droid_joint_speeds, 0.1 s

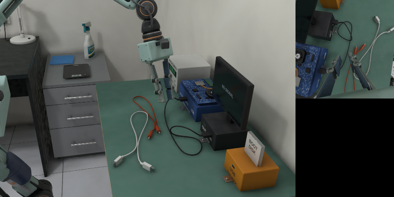R joints -36 46 -49 92 18 46 56, 603 -70 108, 14 -35 -93, -93 -37 0, 27. Torso joints 363. Base. Camera 272 -929 587, 26 84 -47, 96 -30 1

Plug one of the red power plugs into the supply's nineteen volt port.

[-0.05, 0.13, -0.19, -0.05, 0.09, 0.27, 0.56, 0.81, 0.000, 0.000, 0.000, 0.00]
